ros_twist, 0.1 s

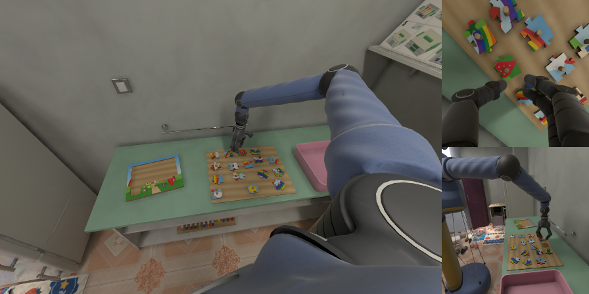R 762 -564 76, 0 0 -100, -42 91 0, 32, tips 0 -28 177, 15 26 178, -15 26 178. Base. Head -31 45. Camera 127 -51 901, 60 -36 -71, -51 -86 0

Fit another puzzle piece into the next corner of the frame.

twist: {linear: {x: -0.011, y: -0.088, z: -0.043}, angular: {x: 0.00, y: 0.01, z: -0.05}}
gripper: {position: 0.032}
thumb: {thumb_x: 0.000, thumb_y: 0.000, thumb_z: 0.000}
index: {index_x: 0.000, index_y: 0.000, index_z: 0.000}
middle: {middle_x: 0.000, middle_y: 0.000, middle_z: 0.000}
cmd_vel: {linear: {x: 0.000, y: 0.000}, angular: {z: 0.00}}
head: {pan: 0.00, tilt: 0.00}
